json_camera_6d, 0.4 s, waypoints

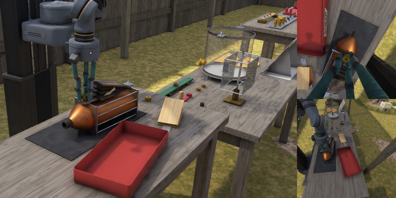R -223 -13 1221, -7 91 41, -85 16 -49, 26. Base. Camera 638, 6 -91 -40
{"arm": {"position": [-0.223, -0.013, 1.221], "rotation": [0.515, 0.380, -0.768, -0.855, 0.159, -0.494], "gripper": 0.026}, "base": [0.000, 0.000, 0.000]}

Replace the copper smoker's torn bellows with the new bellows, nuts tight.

{"arm": {"position": [-0.222, -0.013, 1.221], "rotation": [0.916, 0.217, -0.336, -0.394, 0.349, -0.850], "gripper": 0.016}, "base": [0.000, 0.000, 0.000]}
